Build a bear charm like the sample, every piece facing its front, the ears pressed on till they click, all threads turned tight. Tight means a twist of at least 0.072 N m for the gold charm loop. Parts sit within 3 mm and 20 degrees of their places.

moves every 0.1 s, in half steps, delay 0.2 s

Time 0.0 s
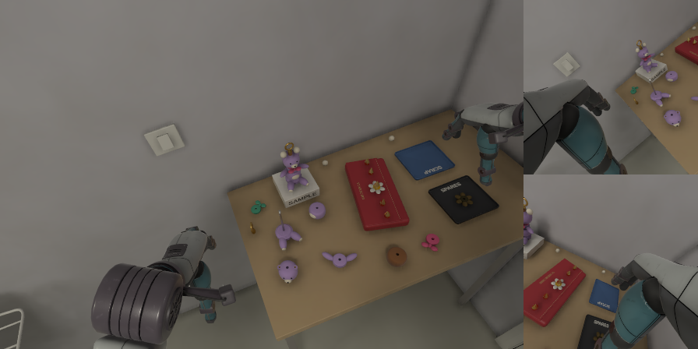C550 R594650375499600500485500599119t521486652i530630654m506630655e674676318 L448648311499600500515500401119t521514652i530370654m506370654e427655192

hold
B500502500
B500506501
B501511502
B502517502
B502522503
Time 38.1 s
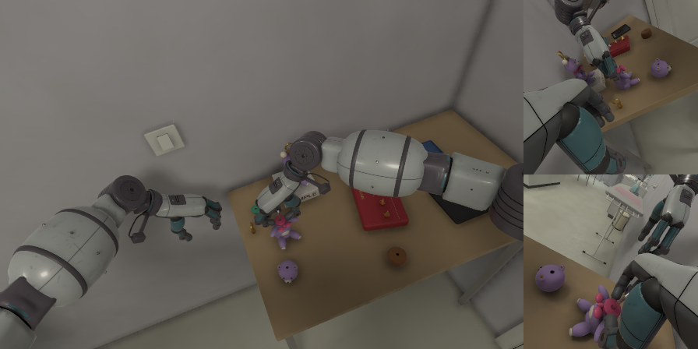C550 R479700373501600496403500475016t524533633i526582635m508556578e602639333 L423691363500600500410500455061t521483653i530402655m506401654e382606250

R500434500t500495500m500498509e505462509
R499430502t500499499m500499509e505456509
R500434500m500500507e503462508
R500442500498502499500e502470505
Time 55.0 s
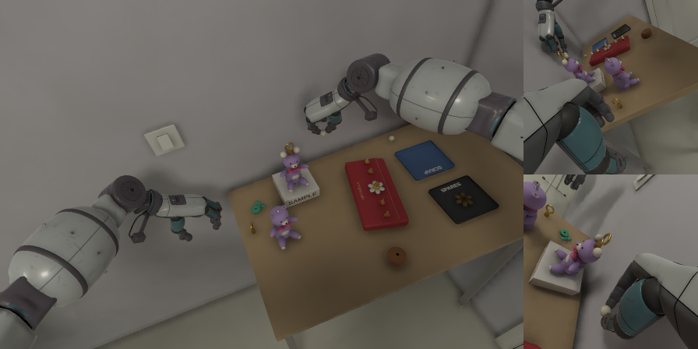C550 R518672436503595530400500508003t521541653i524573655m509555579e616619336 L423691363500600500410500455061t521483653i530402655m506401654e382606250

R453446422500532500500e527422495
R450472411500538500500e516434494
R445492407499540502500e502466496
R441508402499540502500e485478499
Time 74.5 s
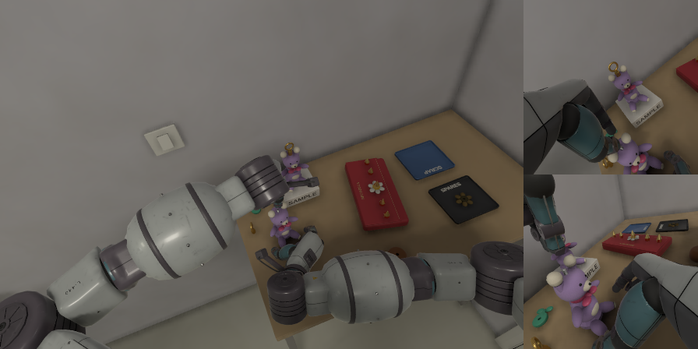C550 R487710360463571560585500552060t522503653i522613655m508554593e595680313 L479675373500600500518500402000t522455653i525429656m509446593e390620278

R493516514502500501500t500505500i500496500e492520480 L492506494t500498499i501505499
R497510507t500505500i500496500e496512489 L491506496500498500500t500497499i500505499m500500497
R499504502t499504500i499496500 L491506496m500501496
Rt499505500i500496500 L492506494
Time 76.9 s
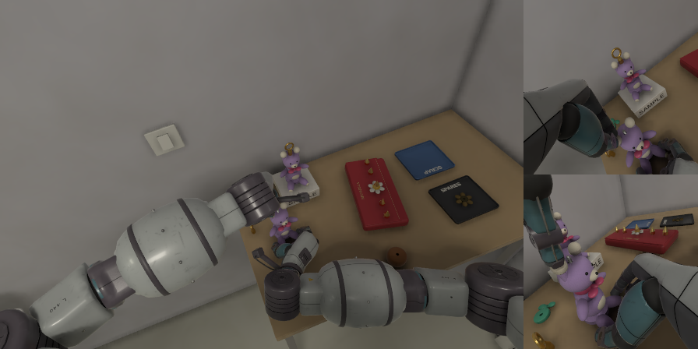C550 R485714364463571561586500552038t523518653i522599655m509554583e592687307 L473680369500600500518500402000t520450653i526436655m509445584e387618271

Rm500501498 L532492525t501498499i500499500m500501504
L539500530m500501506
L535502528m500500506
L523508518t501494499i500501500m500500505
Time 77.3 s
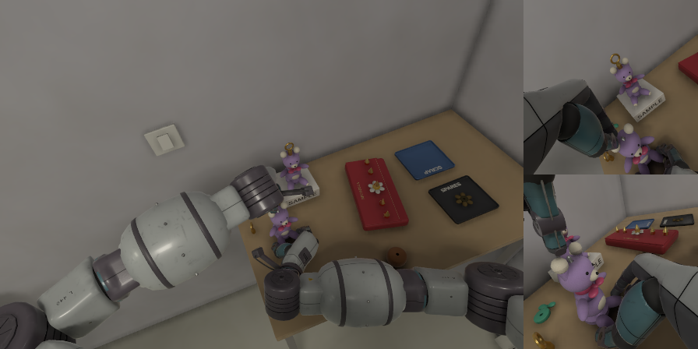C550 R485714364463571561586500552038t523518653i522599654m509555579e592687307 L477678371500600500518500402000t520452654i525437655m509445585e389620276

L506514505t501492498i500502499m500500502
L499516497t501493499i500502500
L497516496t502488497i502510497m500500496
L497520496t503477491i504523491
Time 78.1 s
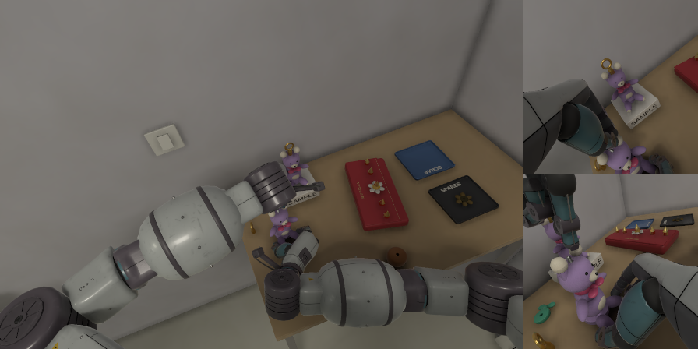C550 R485714364463571561586500552039t523518653i522599654m509555579e592687307 L482680375500600501518501402000t521449653i526436655m509446587e392624281

Lt503485495i503516494m500500498
L496522500t502487496i501514495
L498510504t501484495i499516494m500500497e502496505
L500496504
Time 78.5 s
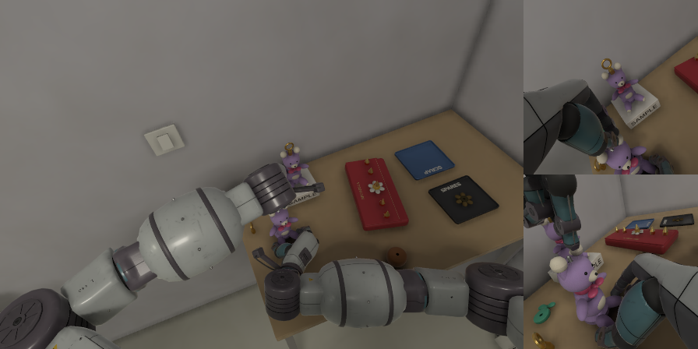C550 R485714364463570561586500552039t523518653i522599654m509555579e592687307 L482681374500600501518501402000t522448653i529435656m509445586e392624281

L500484504t502488496i501512496m500499499
L499480502t501500500i498500500m500500503
L500480500m500501506
L500488500m500501507
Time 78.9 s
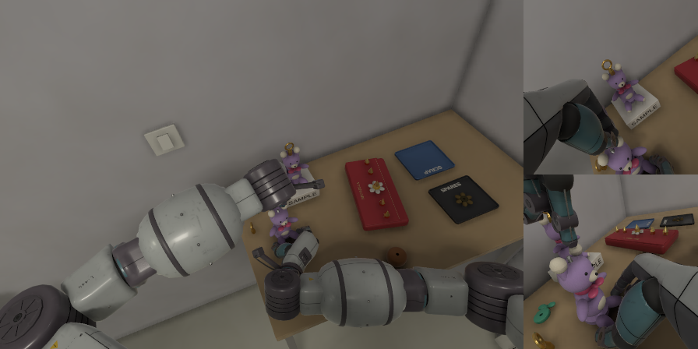C550 R485714364463571561586500552039t523518653i522599654m509555579e592687307 L482679375500600500518500402000t520449654i527435655m509445583e392623282

Lt502497499i500503499m500500505
Lt502495499i501504499m500500503
Lt501498500i500501500
Lm500500502
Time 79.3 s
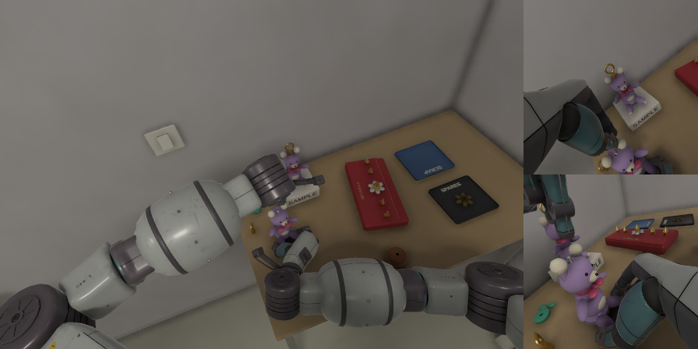C550 R485714364463571561586500552039t523518653i522599654m509555579e592687307 L482676375500600500518500402000t520450654i525434655m509446590e392623282

hold
hold
Rt501522497
hold
hold
hold
Lt501498499
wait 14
Lt501498499
hold
hold
Lt502497499i501501500
hold
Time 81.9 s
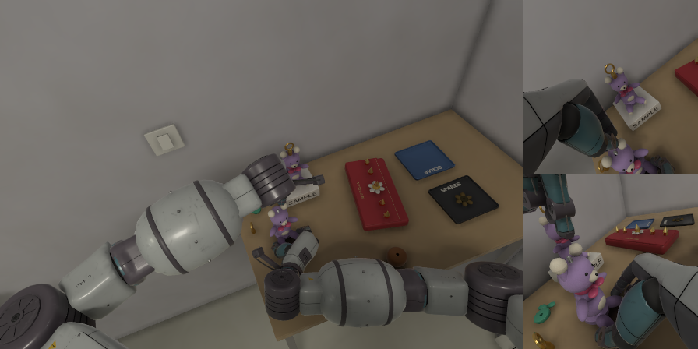C550 R485714364463571561586500552039t523518653i522599654m509555579e592687307 L482676375500600500518500402000t520451653i525435655m509446593e392623282

Li501502499m500500499
Lt501496499m500500498
Lt501495499i500504499m500500497
L497496501500502500500t501496499i500503499m500500497
L492482503500510500500t501503500i499498500m500500499
L483474503500522500500t501513500i498484502m500500502
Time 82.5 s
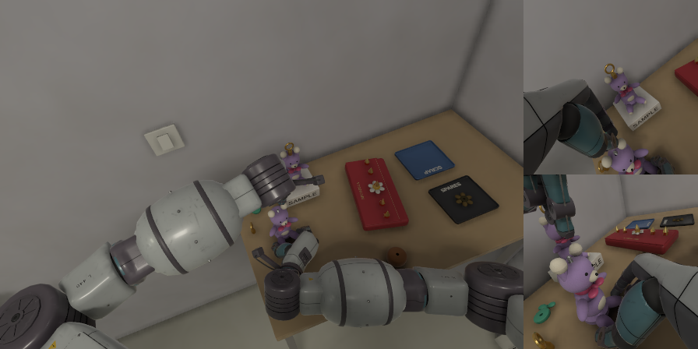C550 R485714364463571561586500552039t523518653i522599654m509555579e592687307 L482676375500600500518500402000t520450653i526434655m509446591e392623282

L471484506500538500500t501518499i498479500m500500504
L459500507500548500500i498479500
L454508507501554498500t500509500
L454512509499556497500i499496499
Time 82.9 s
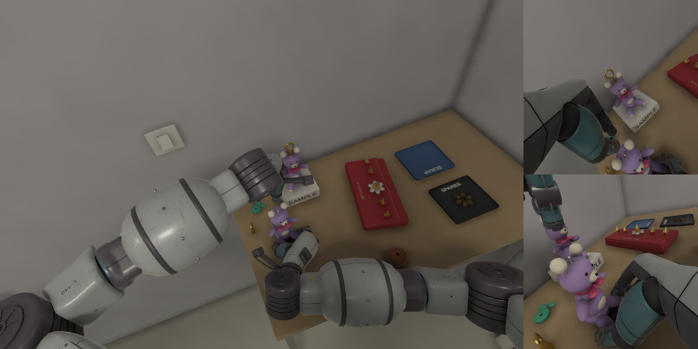C550 R485714364463571561586500552039t523518653i522599654m509555579e592687307 L478672376499600500502500400004t521460653i524425657m509446591e389619276

L454512509499558497500
L454514509501558498500
L454516509501556498500
L454520509498556499500
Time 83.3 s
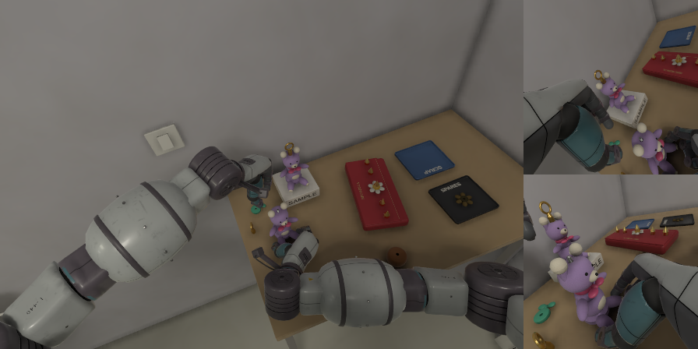C550 R485714364463571561586500552039t523518653i522599654m509555579e592687307 L469674377499600499461499408018t521469653i523415655m509446593e385614266

L453526510498556499500t500499500
L458536509500554500500
L468554507500542500500
L478568505500528500500
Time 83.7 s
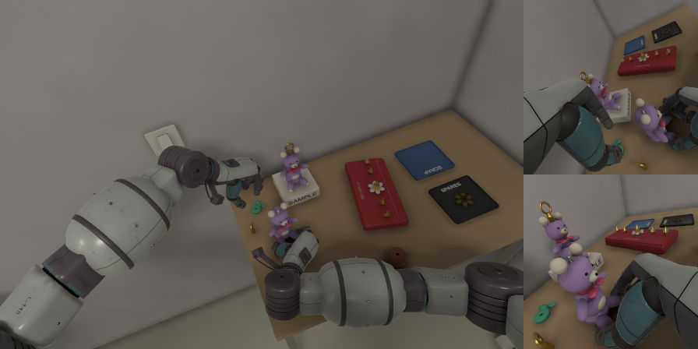C550 R485714364463571561586500552039t523518653i522599654m509555579e592687307 L458678379500600500426500433018t521469653i523415655m509446593e385614265

L488570503500514500500
L497560501
L500534500
hold
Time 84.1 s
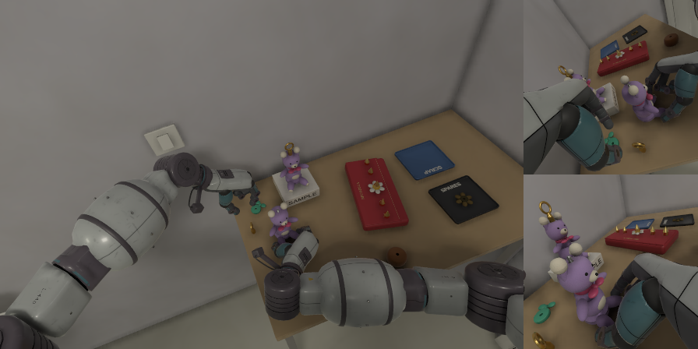C550 R485714364464571561586500552039t523518653i522599654m509555579e592687307 L453691380500600500413500451017t521468653i523415655m509446593e386618269

hold
hold
L506516487t500498500i500503500
L510534476499502502500t500495500i500506500
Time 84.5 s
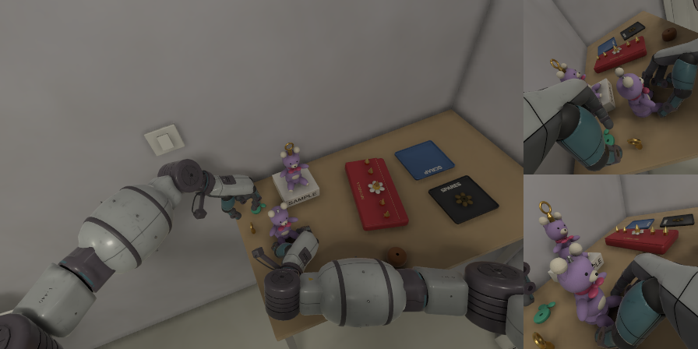C550 R485714364464571561586500552039t523518653i522599654m509555579e592687307 L453696380500600500413500451017t521468653i523415655m509446593e387619269

L507542477
L505540485500502500500t500496500i501506500e500498500
L503536493t500496500i501506500
L501528498t500496500i501506500
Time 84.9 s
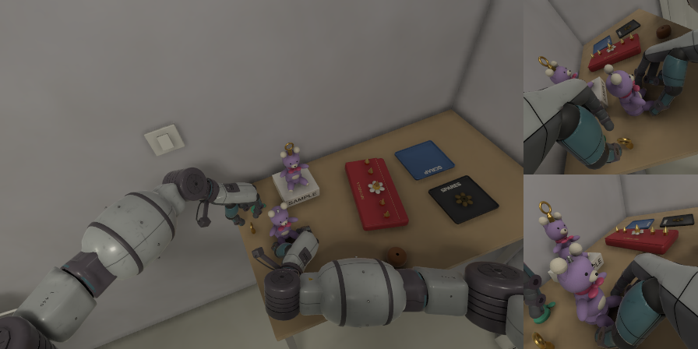C550 R485714364464571561586500552039t523518653i522599654m509555579e592687307 L455701376499600500412499452011t521465653i523420655m509446593e386619268

L499526497498500499500t500496500i500506500
L499518502t500496500i501506500
Lt500496500i501506500
Lt500496500i501506500
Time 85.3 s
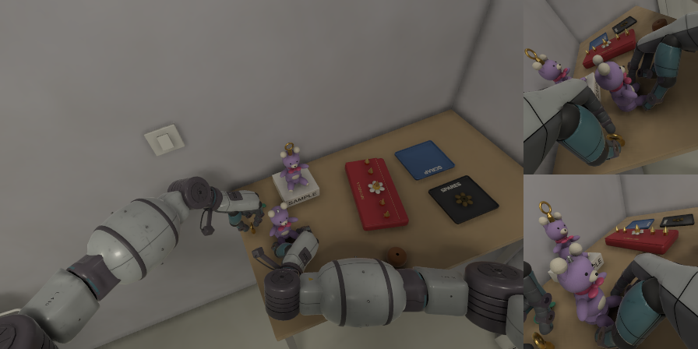C550 R485714364464571561586500552039t523518653i522599654m509555579e592687307 L455708375499600500412499453004t521460653i524426655m509446593e387620269

L500500500t500496500i501506499
Lt500496500i500504499
Lt500495500
Lt500495500
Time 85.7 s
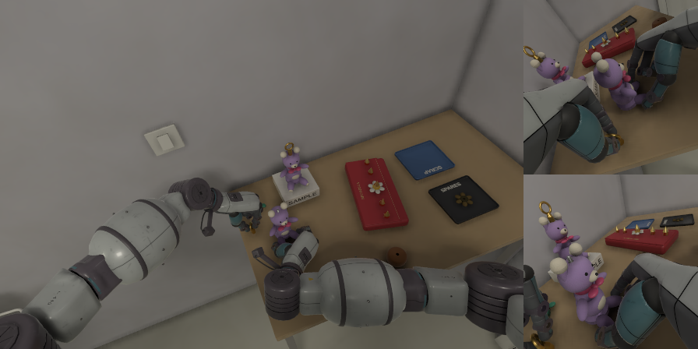C550 R485714364464571561586500552039t523518653i522599654m509555579e592687307 L455709375500600499412499453000t522456653i525433656m509446593e387620269

Lt500495500
Lt500497499i501503499m500500499
Lt500495498i501506498m500500497
Lt500496498m500500496
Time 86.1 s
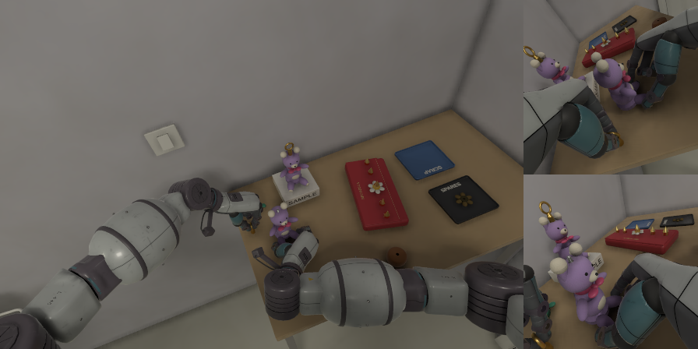C550 R485714364464571561586500552039t523518653i522599654m509555579e592687307 L455709375500600499412499453000t522451654i525435655m509446593e387620269

L500496500t501494498i501507498m500500496
L500472500t501494498i501507498m500500496
L499442502t501493498i501508498m500500496
L500420500t501491497i501508497m500500496
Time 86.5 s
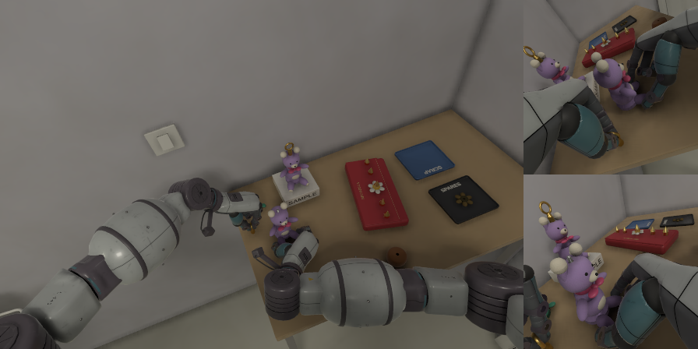C550 R485714364464571561586500552039t523518653i522599654m509555579e592687307 L455709375500600499412499453000t522450653i525437654m509446589e387620269

L502410501i501509497m500500496
L502406501500494500500t502487496i502510496m500500497
L504406502500484500500t502485496m500499497
L507416499500468500500t502484495i502511496m500499497
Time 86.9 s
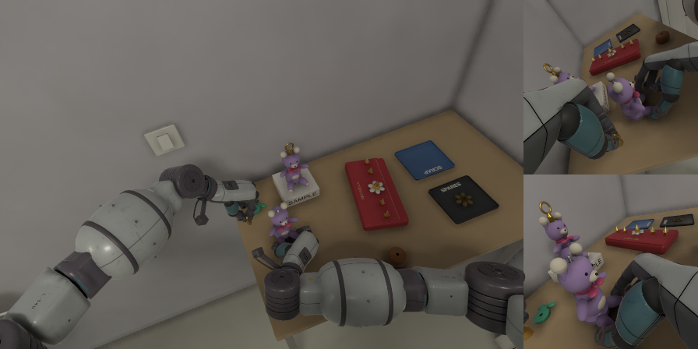C550 R485714364464571561586500552039t523518653i522599654m509555579e592687307 L455693375500600500412500452000t521452653i526439654m509446584e385616266

L514430498500454500500
L516452499500446500500i502514494m500500498
L516474499500444500500
L516484499500444500500
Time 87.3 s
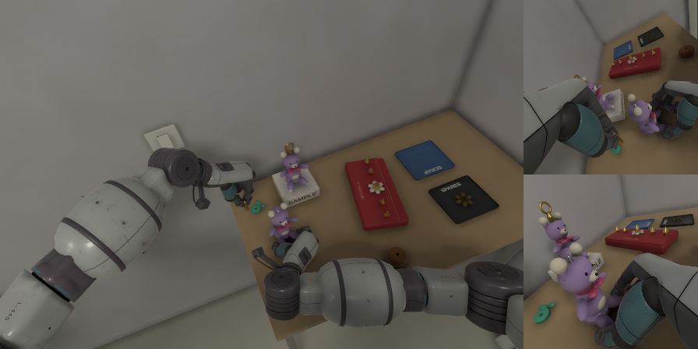C550 R485714364464571561586500552039t523518653i522599654m509555579e592687307 L457674375499600500425499434000t521449653i526437655m509445581e384611261

L519490498501446498500i502513495m500499499
L519492498501444498500
L519492498500444500500
L521490497500444500500
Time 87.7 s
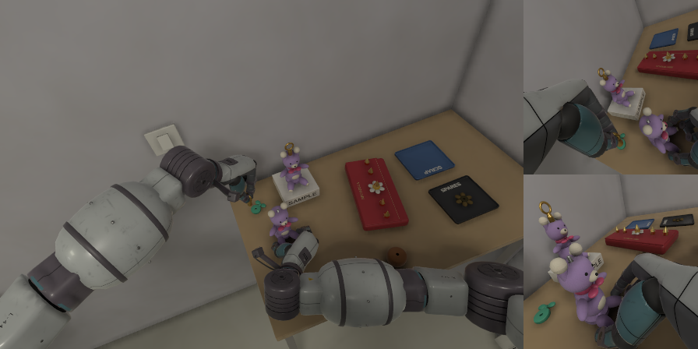C550 R485714364464571561586500552039t523518653i522599654m509555579e592687307 L461670374500600500458499409000t520449653i525438654m509445580e383609259

L523488498500444500500
L528488498499444502500
L533490496499446502500e521528566
L538504496499452502500e529528574
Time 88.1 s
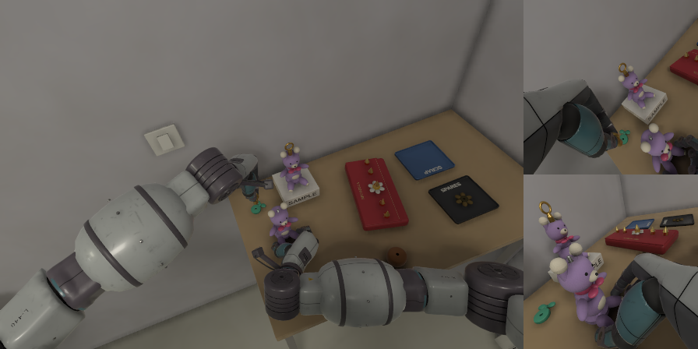C550 R485714364464571561586500552039t523518653i522599654m509555579e592687307 L465667374501600500500500400000t520449653i525437655m509444579e385612264

L540520495499462502500
L537538493499478502500
L529542496
L517530497
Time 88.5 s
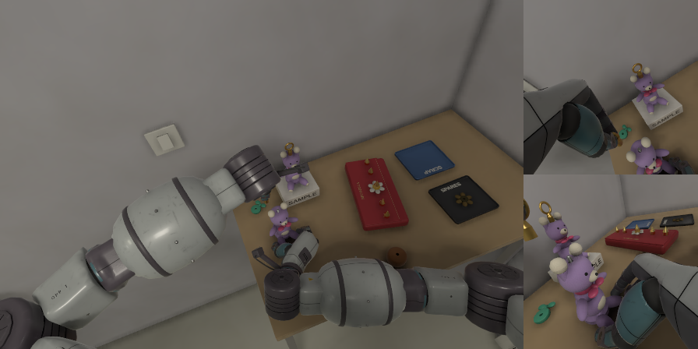C550 R485714364464571561586500552039t524518653i522599654m509555579e592687307 L473668373501600500535500406000t520449653i525437655m509444579e389618277

L505512498
hold
hold
hold
